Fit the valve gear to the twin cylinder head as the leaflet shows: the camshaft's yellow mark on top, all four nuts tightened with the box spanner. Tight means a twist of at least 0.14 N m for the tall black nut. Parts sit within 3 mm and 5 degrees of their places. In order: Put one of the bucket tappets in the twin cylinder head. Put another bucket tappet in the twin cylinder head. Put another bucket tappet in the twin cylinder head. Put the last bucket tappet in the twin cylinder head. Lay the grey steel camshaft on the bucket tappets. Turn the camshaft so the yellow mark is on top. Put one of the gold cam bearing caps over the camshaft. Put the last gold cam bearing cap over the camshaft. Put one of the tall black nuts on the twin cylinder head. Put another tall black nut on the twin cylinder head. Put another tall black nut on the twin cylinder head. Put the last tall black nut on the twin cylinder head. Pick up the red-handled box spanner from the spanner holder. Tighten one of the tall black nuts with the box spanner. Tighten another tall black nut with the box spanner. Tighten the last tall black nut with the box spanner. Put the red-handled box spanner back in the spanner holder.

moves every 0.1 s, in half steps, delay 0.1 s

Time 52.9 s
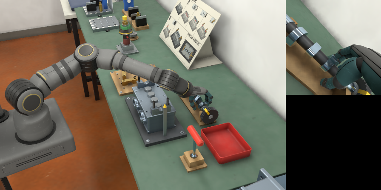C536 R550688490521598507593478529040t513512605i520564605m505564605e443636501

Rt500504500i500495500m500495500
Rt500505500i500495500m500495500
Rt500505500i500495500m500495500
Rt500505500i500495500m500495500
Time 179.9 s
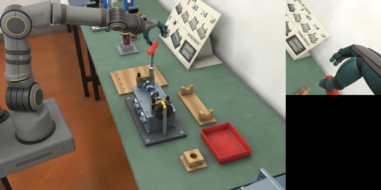C536 R510629520534592522576460550046t513510604i520568605m505568605e401587473

R521500426
R485498422
R454502435t498500500
R431506464
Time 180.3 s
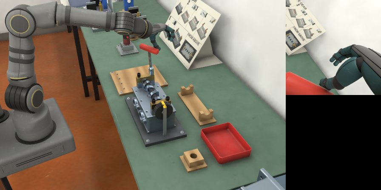C536 R515629511534592522576460550044t514511604i520568605m505568605e403588474

R425504496
R431498533
R451496559t500499500
R480498578e504498520
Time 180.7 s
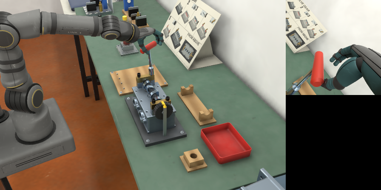C536 R503630506534591522576459550044t512511604i520568605m505568605e396587454

R512502577t501498500e525496544
R536502561t501499501
R545500540t502499501
R543498519
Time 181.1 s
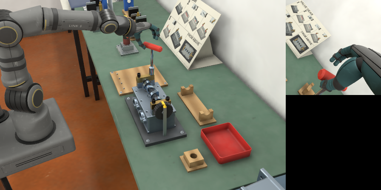C536 R501630517534592522576460550047t511509604i520568605m505568605e398586459

R536494509t502505500
Rt502509500
Rt501513500
Rt500517500
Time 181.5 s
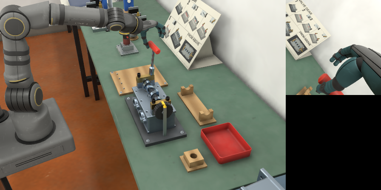C536 R507630521533592522576460551057t514499604i520568605m505568605e400587470

Rt499520500
Rt499521499
Rt499523499
Rt499524498
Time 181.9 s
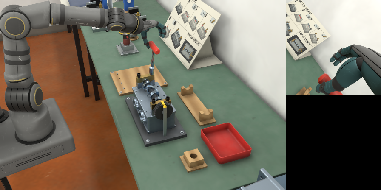C536 R508630521534592522576460551056t514499604i520568605m505568605e400587471

Rt499525498
Rt499526497
R507496501t499527497
Rt499528496
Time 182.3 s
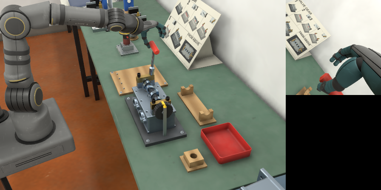C536 R508630521534592522576460551053t514503604i520568605m505568605e400587471

Rt499528496
Rt499529496
Rt500529496
R498494496t500511500i500496500m500496500
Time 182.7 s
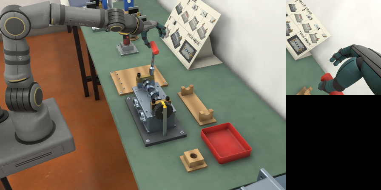C536 R507630521534592522576460551051t513505604i520568605m505568605e400587471

R484496492499502503500t501513500m500497500
R472498485498506505500t501523497i500491499m500492498
R472504479495514513500t502533493i499487498m500488497
R481506475493522520500
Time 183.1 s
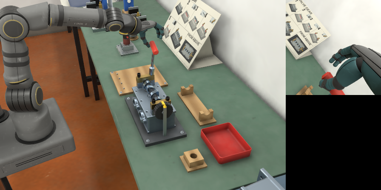C536 R505630520533592521577461550039t513513605i520564605m505564604e400586465

R494508474490528524500t499493501i501505501m500504502
R503512475489532526500t497483503
R505514474489532526500t497479503i501510501m500509503
R503514477490532528500t499490501i500504500m500504501
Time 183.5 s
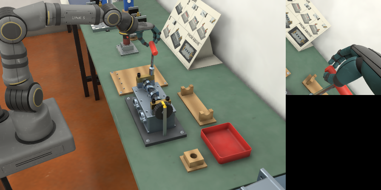C536 R502632516524596513587473540028t514521604i520561605m505561604e399586464

R503512477490532528500t500499500i500501500m500501500
R505512476490530528500i500499500
R503512477489530526500t500503500
R503512481491526521500t500502500i500499500
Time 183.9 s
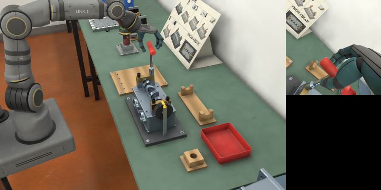C536 R502634512512599505596488526041t512512605i520565605m505565605e401587471

R502508488495516513500
hold
R501500497499502503500
hold
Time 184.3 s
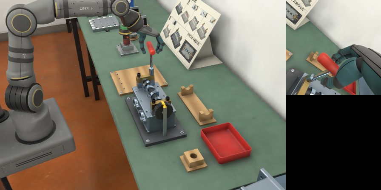C536 R502635509501600500599499514038t513514605i520564605m505565605e403588477

hold
Rt500502500i500498500m500498500
Rt500505500i500495500m500495500
hold
Rt500505500i500495500m500495500
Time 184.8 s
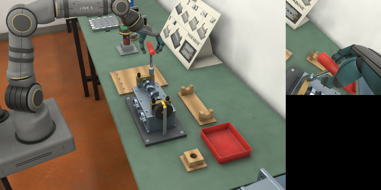C536 R502635509500600500599500513034t513516605i520562605m505563605e403588477

Rt500504500i500495500m500495500
Rt500504500i500495500m500495500
Rt500504500i500495500m500495500
Rt500505500i500495500m500495500
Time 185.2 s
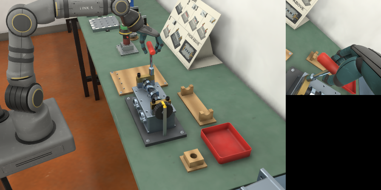C536 R502635509500600500599500513023t513521605i520556605m505557605e403588477

Ri500495500m500495500
Rt500505500i500495500m500495500
Rt500505500i500495500m500495500
Rt500505500i500495500m500495500
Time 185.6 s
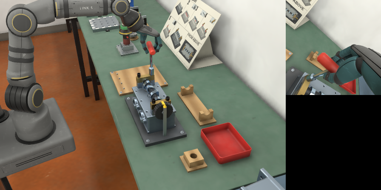C536 R502635509500600500599500513012t513526605i520550605m505551605e403588477

Rt500505500i500495500m500495500
Rt500500499i500499500m500495500
Rt500503499i499497499m500499499
Rt501508497i498496498m500499498
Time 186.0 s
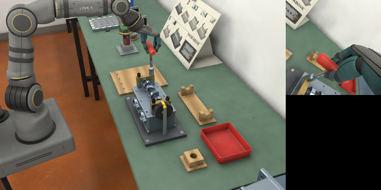C536 R502635509500600500599500513006t513528605i521548606m505546606e403588477

Rt501509498
Rt501507498i499497499m500499499
hold
hold
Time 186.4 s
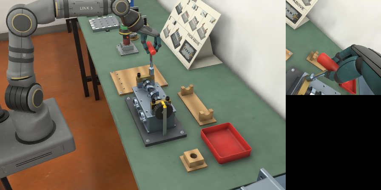C536 R502636509500600500599500513005t513530604i520547606m505546605e403588477

R502478499
R499458498500498500500
R484444494500492500500
R465446489500482500500
R450462484500470500500t501506498i500496498m500497499
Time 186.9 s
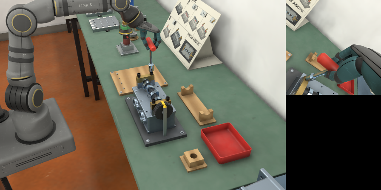C536 R502632509500600500599500514005t513530604i520547606m505546605e402588477

R447484481500460500500t501507498i499495498
R452510483500460500500i499496499
R460528486500468500500
R473528492500480500500
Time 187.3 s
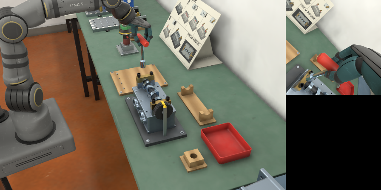C536 R493627506501600500594499533004t513530604i520547605m505546605e399586462

R486516497
hold
hold
hold
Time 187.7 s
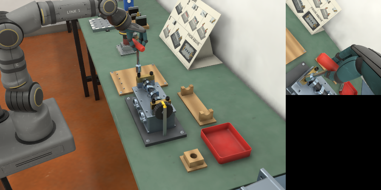C536 R490630505501600500591499542004t513530604i520547606m505546605e398587455

hold
R501502497500502500500
R502504495500504500500
hold
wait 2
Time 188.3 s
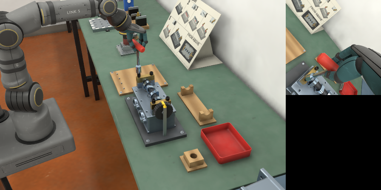C536 R490631505501600500591499540004t513530604i520547606m505546605e398587455

hold
R500504500
R500506500
R500508500
R502508499500496500500
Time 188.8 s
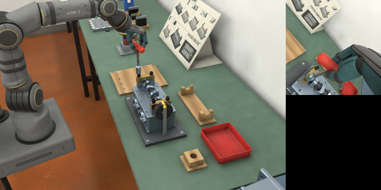C536 R490631505501600500592499540004t513530604i520547606m505546605e398587455

R502506499500476500500
R502504499500462500500e509502496
R502502499500484500500
R502502499500522500500
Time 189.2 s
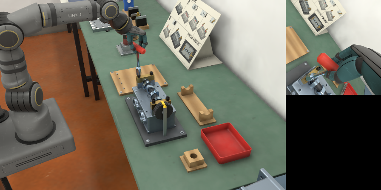C536 R490633505501600500586499551004t513530604i520547606m505546605e398587454

R500502500500554500500
R500502500500560500500e496498510
R502502499500524500500
R503502501500484500500
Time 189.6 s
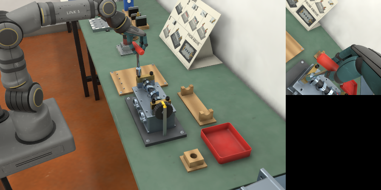C536 R490633505501600499596499528004t513530604i520547606m505546605e397587456

R502506499500470500500
R502508499500478500500
R502508499
hold
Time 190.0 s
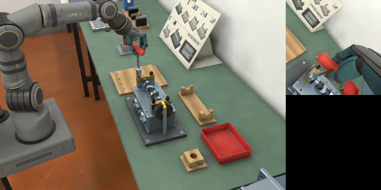C536 R490634505501600500592499539004t513530604i520547606m505546605e398587454

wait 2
Rt500503499i500498499m500499499
Rt500499500i500499500m500500501
Ri500501500m500501500
Rt500499500i500502500m500502500
Rt500498500i500503500m500503500
Rt500497500i500504500m500504500
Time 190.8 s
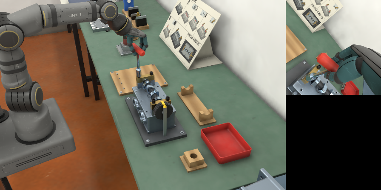C536 R490635505501600499592500540007t512528604i520548606m505547605e398587454

Rt500492500i500510500m500510500
Rt500487500i500514500m500515500
Rt500484500i500517500m500518500
Rt500489500
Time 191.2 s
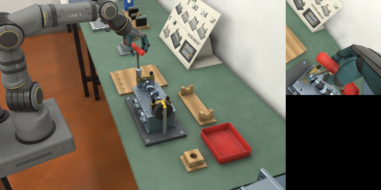C536 R490635505501600499592500540028t512519604i520560606m506559605e398587454

hold
hold
hold
hold
R499496498503498492500
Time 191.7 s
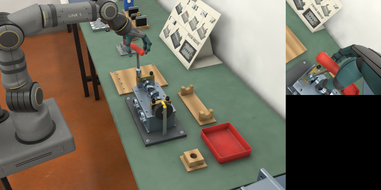C536 R490635505501600499592500540046t512510604i520569606m506569605e398587454

R497490497511494480500
R493482494517490467500
R491476495521488461500
R490474496522488459500
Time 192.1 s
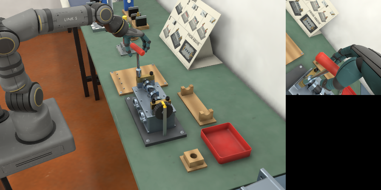C536 R490633505512599506589486543046t512510604i520569606m506569605e397588447

R488474498522486459500
R488478514519488466500
R486488540e487502495
R502496562505498491500e516490524
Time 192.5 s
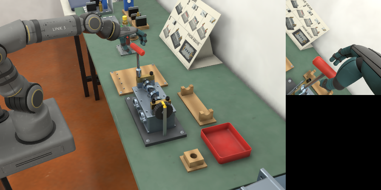C536 R488629505532593518581464546046t512510604i520569606m506569605e390592437

R529500570
R557500554
R577500524
R579498487
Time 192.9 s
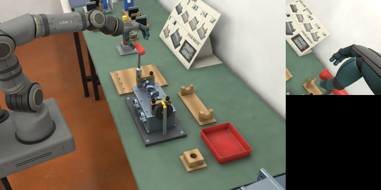C536 R493628516534592520580460546047t512510604i520569606m506569605e394589443

R567498453
R540500429
R505502418t500501500
R469502426
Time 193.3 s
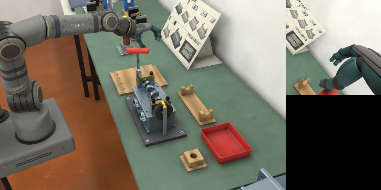C536 R503628509535592520579460546046t513510604i520569606m506569605e402590444

R439500447
R424500484t500499500
R423500519
R441502551e468494511
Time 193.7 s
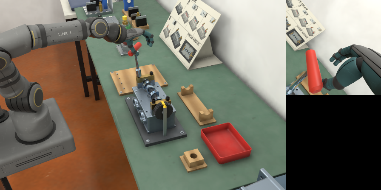C536 R495628501535591520579459545045t513511604i520569606m506569605e394593434

R468502574t500499500e501486528
R505502580e530480546
R539500573t500499500
R565500547
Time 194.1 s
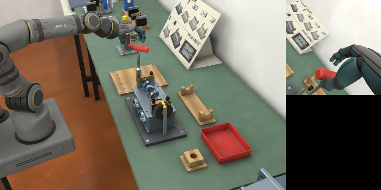C536 R489629512535592520580460545047t512510604i520569606m506569605e392591437

R579500513
R576500475
R561498444t500501500
R530500425
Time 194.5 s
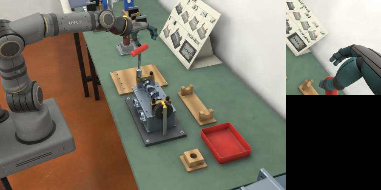C536 R500629514534592520580460546048t513509604i520569606m506569605e400589445

R494500418t500502500
R459502433
R433500458
R422500494
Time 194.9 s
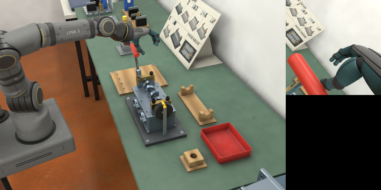C536 R499629502535591520579460545045t513511604i520569606m506569605e399593436

R426500531
R448502558t499499500
R480502578e504478546
R517502577
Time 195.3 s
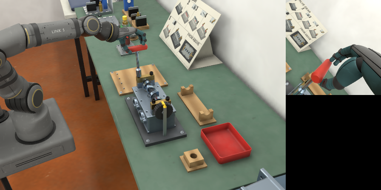C536 R488629505535591520579459545045t513511604i520569606m506569605e390593434

R549500566
R572500537t501500500
R581500501
R572498466
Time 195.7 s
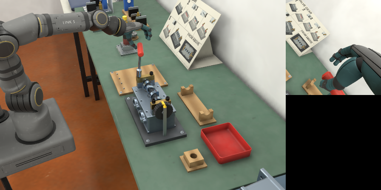C536 R495629516534592520580460546047t512509604i520569606m506569605e397589444

R551498435
R517500421t500501500
R482502421
R449502439
